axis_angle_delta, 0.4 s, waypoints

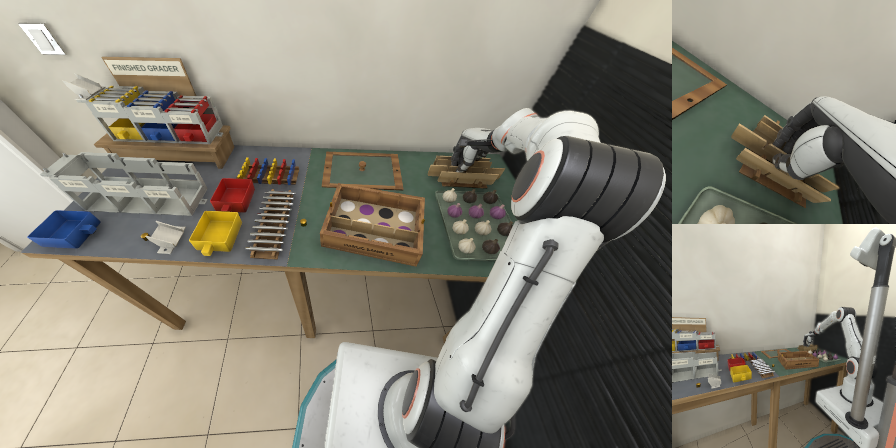R 805 -155 57, 15 1 -99, 99 8 15, 8, tips 21 52 177, 33 81 178, 9 81 178, -14 58 94, -30 55 84. Base. Camera 17 168 614, 63 10 -77, 16 -99 0

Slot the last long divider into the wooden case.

position: -0.1 0.0 -0.4; rotation: 0.14 0.99 0.08 0.3; gripper: 0.4; thumb: 0.0 0.3 0.0; index: 0.0 -0.3 0.0; middle: 0.0 -0.2 0.1; ring: 0.0 0.0 0.0; little: 0.0 0.0 0.0
base: 0.0 0.0 0.0
